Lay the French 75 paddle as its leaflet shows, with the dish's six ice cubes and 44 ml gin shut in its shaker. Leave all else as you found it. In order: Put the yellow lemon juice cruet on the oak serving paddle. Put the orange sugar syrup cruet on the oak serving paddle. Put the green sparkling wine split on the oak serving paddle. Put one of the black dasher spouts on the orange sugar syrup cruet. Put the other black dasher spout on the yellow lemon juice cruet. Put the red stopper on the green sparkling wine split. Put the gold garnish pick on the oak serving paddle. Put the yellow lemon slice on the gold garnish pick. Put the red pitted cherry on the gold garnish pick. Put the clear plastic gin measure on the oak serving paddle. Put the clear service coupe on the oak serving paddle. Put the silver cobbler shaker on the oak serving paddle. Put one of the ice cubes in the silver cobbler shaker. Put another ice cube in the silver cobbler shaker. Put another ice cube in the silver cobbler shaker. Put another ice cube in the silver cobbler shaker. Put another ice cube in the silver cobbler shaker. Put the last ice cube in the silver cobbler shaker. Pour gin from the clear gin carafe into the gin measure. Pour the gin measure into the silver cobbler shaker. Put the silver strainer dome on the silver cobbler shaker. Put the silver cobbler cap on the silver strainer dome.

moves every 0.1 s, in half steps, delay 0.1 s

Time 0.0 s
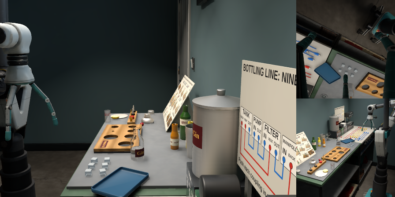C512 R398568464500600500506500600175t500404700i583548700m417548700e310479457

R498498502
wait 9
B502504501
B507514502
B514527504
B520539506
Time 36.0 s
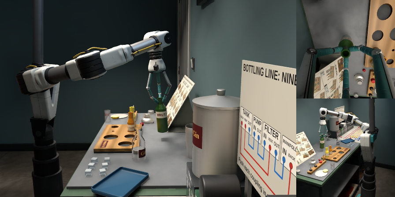C512 R508571576509600501417507556018t500484698i514509699m488508698e442521513

R368480497
R368482497502500506500
R376490497
R390498497
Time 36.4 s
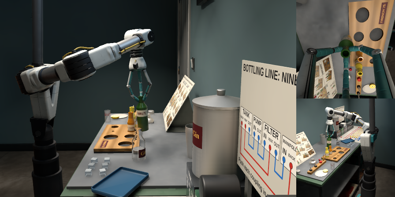C512 R485568575508600502417505556018t500484698i514509699m488508698e434521502

R424518500500500504500
R456534502
R484532502
hold
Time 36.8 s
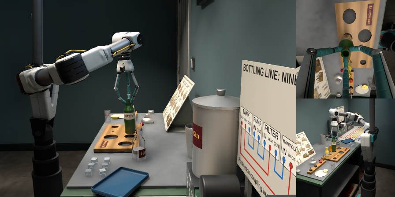C512 R475573574506600502417504556018t500484698i514509699m488508698e431524498

hold
hold
hold
hold
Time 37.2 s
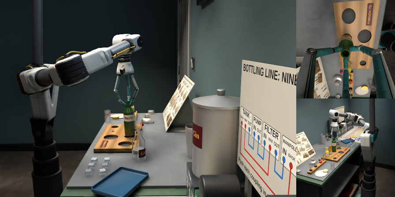C512 R475574574506600502417504556018t500484698i514509699m488508698e431525498

Rt500529488i461474477
R498496504
R498498504
hold
R498496502
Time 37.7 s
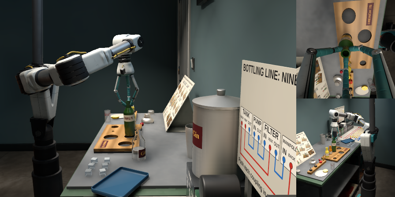C512 R475574574506600502417504556018t500484698i514508699m488508698e431525498

hold
hold
R500496502500500502500
R502500504498500504500
R504504504496500504500
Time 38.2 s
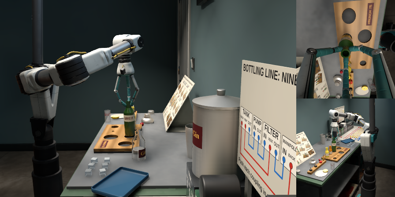C512 R476574574505600502417503556018t500484698i514508699m488508698e431525498

R502508504496500504500
R500508504
R498508502
R498508502
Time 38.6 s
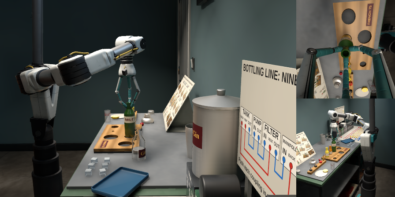C512 R476577574503600500417502556018t500484698i514508699m488508698e432525499

R498508502
R496508502
R496508502
R498506502
